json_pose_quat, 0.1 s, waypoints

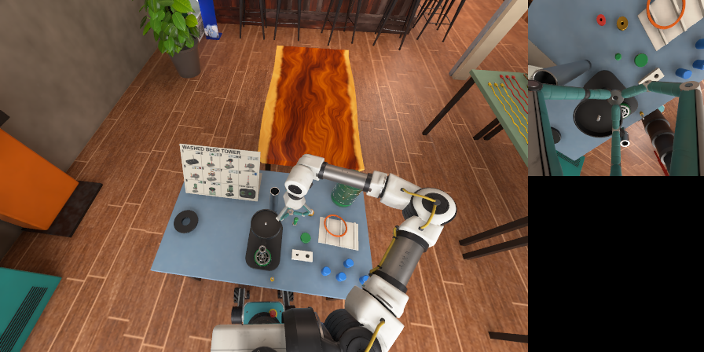R 466 -127 219, 1 0 -100, -98 -18 -1, 22, tips 0 -17 167, 15 8 168, -16 9 167. Base. Camera 107 -10 1117, 53 0 -85, -2 -100 0
{"arm": {"position": [0.466, -0.127, 0.219], "rotation": [0.003, -0.768, 0.640, -0.003], "gripper": 0.022, "thumb": [0.000, -0.017, 0.167], "index": [0.015, 0.008, 0.168], "middle": [-0.016, 0.009, 0.167]}, "base": [0.000, 0.000, 0.000]}

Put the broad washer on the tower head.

{"arm": {"position": [0.450, -0.060, 0.225], "rotation": [0.003, -0.768, 0.640, -0.001], "gripper": 0.007, "thumb": [0.000, -0.015, 0.167], "index": [0.012, 0.007, 0.166], "middle": [-0.013, 0.008, 0.166]}, "base": [0.000, -0.001, 0.000]}
